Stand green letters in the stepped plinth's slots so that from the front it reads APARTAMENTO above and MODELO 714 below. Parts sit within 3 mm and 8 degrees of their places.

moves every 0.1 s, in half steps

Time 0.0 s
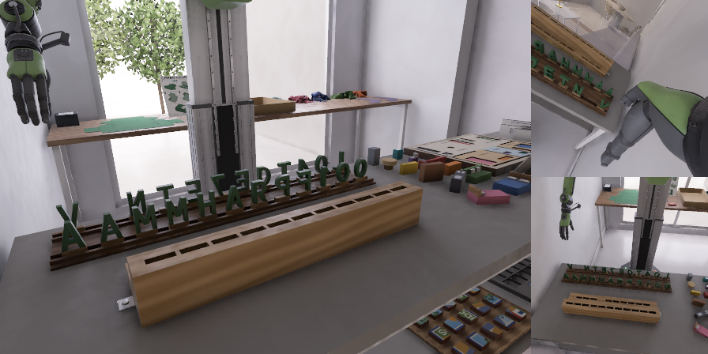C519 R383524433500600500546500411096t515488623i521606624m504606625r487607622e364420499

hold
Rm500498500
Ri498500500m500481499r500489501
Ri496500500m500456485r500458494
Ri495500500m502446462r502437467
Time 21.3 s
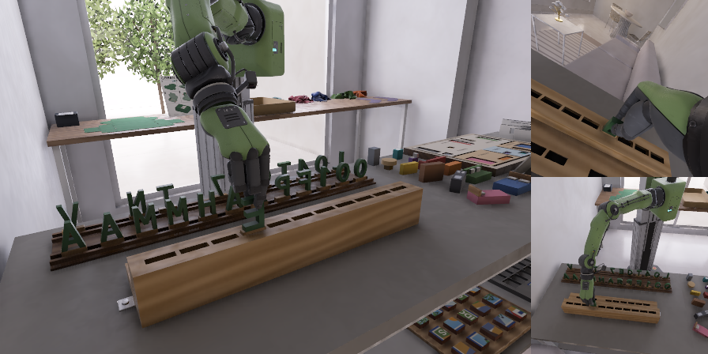C519 R497549367507600503548500412001t515534625i516557626m506544572r490540564e467463446

Rt501502499m500500499r500500499
Rt500501500i500499500
Rt500499500i500501500m500500501r500500501
Rt500498500i500502500m500500501r500500501
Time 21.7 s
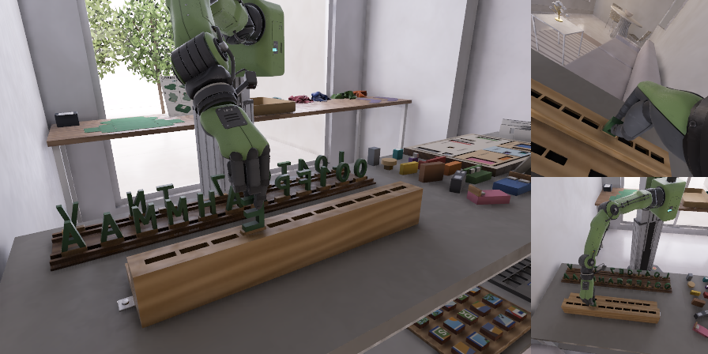C519 R497549367507600504548500412003t515533625i516558626m506544572r490540564e466463446

Rt500497500i500503500
Rt500496500i499504500
Rt500493500i499509500
Rt500495500m500500501r500500501
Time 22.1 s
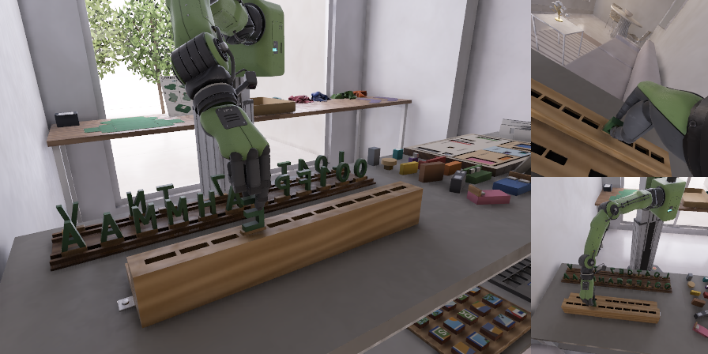C519 R497549367507600504548500412010t515529625i515563626m506544573r490540564e466463446

hold
Rm500500501r500500501
Rr500500501
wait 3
R502498501
R502488501e500488500
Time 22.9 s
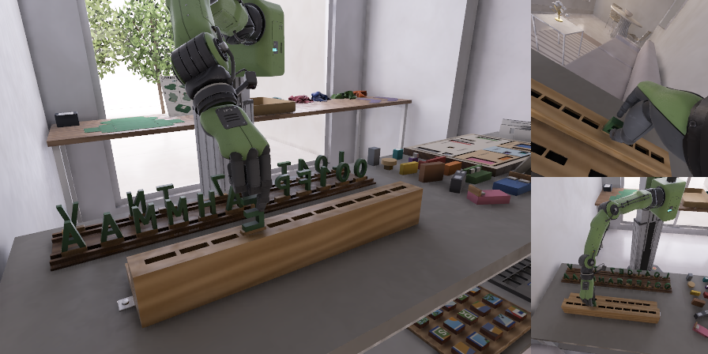C519 R497549367507600504548500412015t515526625i515568626m506544574r490540566e466463446

R500472500e499472502
R499458502e497462500
R499448504e497456500
R500444503e497454500
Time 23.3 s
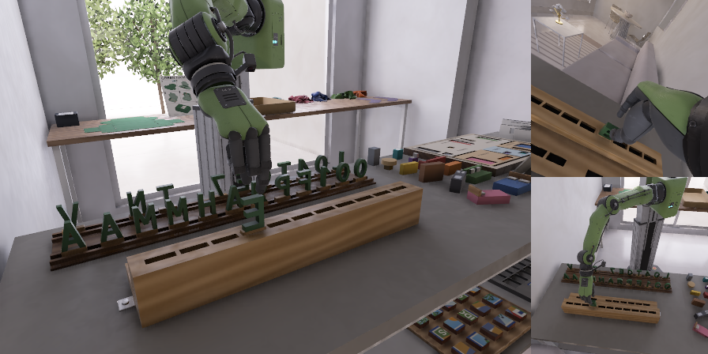C519 R497542367507600504548500412015t515526625i515568626m506544574r490540566e466456446

R500450503e497456500
R500452503e500456500
R500454503e500456500
R500454503e500456500
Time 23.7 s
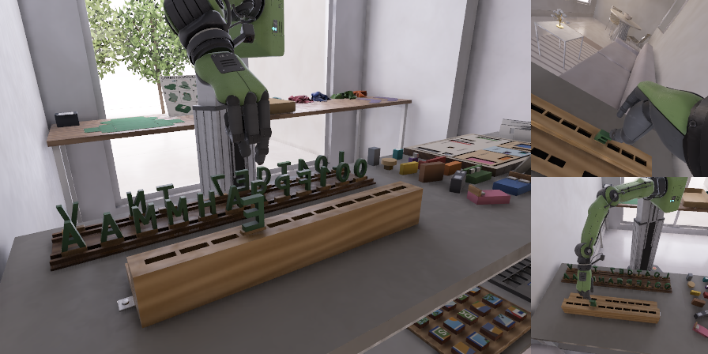C519 R498530367508600504548500413015t515526625i515568626m506544574r490540566e466445446

R499462504e500458500
R499476504e500468500
Re500488500
hold
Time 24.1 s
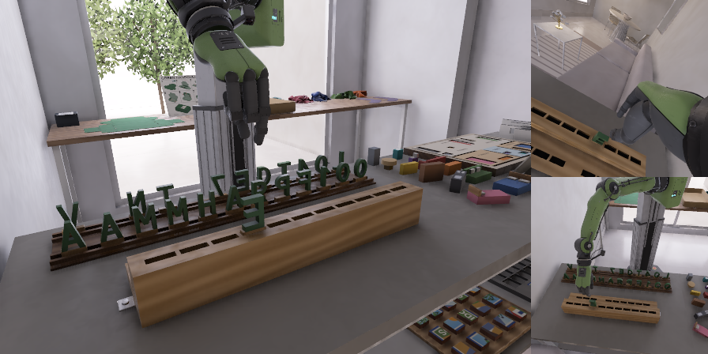C519 R497525368507600504548500412015t515526625i515568626m506544574r490540566e466439446

R500500497
hold
hold
R473512513504498498500
